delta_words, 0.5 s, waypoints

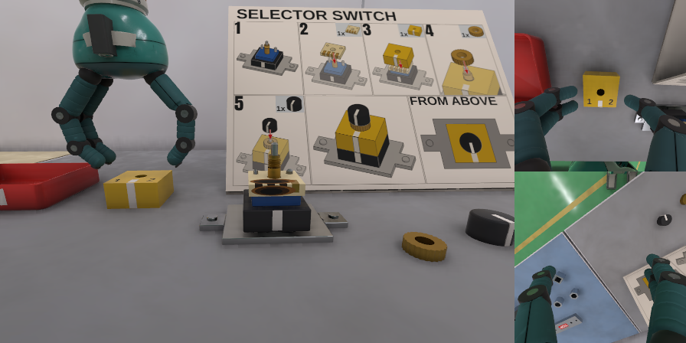R 391 -72 156, 0 100 0, -89 0 45, 126, tips 0 -75 146, 12 74 147, -12 74 147. L -138 52 276, 2 100 0, 100 -2 4, 64, tips 0 43 141, 12 -39 139, -12 -39 139. Base. Camera 104, 0 24 97, 100 0 0

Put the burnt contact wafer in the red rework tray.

R right 0 L right 56 up 51 near 25 tipaway 0 close 2t500498498i500500501m500500501 B500500500
